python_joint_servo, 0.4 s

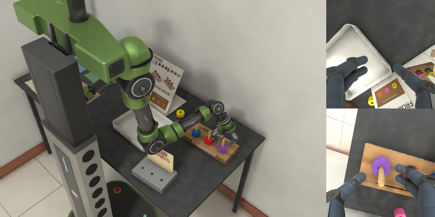R joints 15 3 99 -30 -76 -130, 501 -390 881, 0 0 -100, -43 90 0, 57, tips 0 -38 145, 12 37 147, -12 36 146. L joints -17 -20 132 -34 -91 -125, 359 201 945, 0 0 -100, 71 71 0, 50, tips 0 34 145, 12 -33 146, -12 -33 146. Torso joints 698. Base. Camera -538 -984 2214, 52 51 -69, 70 -71 0
right.servo_j([0.262, 0.059, 1.728, -0.532, -1.320, -2.268])
right.gripper.move(0.057)
right.move_thumb(0.000, -0.038, 0.145)
right.move_index(0.012, 0.037, 0.147)
right.move_middle(-0.012, 0.036, 0.146)
left.servo_j([-0.294, -0.348, 2.306, -0.601, -1.582, -2.184])
left.gripper.move(0.050)
left.move_thumb(0.000, 0.034, 0.145)
left.move_index(0.012, -0.033, 0.146)
left.move_middle(-0.012, -0.033, 0.146)
torso.move(0.698)
base.move(0.000, 0.000, 0.000)

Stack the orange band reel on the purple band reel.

right.servo_j([0.227, 0.105, 1.866, -0.527, -1.493, -2.342])
right.gripper.move(0.060)
right.move_index(0.012, 0.038, 0.147)
right.move_middle(-0.012, 0.038, 0.146)
